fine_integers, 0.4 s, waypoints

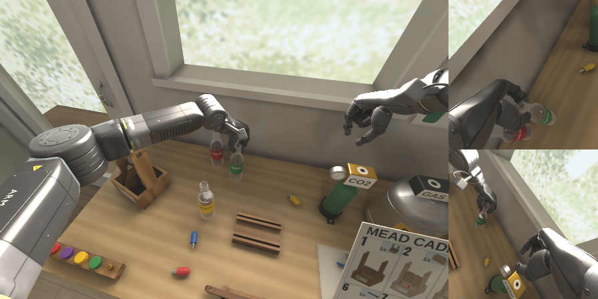R 374 -341 361, 0 0 -100, 99 17 0, 11, tips 15 29 124, 15 65 126, 6 44 74, -10 40 66, -22 39 60. L 540 -98 174, 0 0 -100, -63 78 0, 17, tips 15 -31 124, 24 -63 125, 6 -62 124, -10 -40 58, -21 -40 53. Base. Head -5 46. Camera 73 -10 656, 69 -6 -72, -9 -100 0
37355,-34070,36112,20203,24038,27,1054,1475,2880,12402,1525,6516,12553,645,4351,7396,-983,4045,6586,-2157,3888,5959,54047,-9849,17381,-10419,29635,7,1673,1501,-3103,12352,2369,-6311,12482,579,-6240,12433,-957,-4046,5773,-2113,-3963,5257,0,0,0,-889,8017

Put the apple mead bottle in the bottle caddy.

37376,-34077,36104,20196,24026,27,1040,1491,2942,12401,1513,6490,12546,617,4394,7353,-989,4048,6585,-2136,3884,5965,54026,-9807,24983,-10411,29631,-4,231,1698,-4899,11753,2191,-5324,12175,574,-5489,12066,-1012,-4136,5655,-2089,-4023,5170,3,-6,0,-892,8010
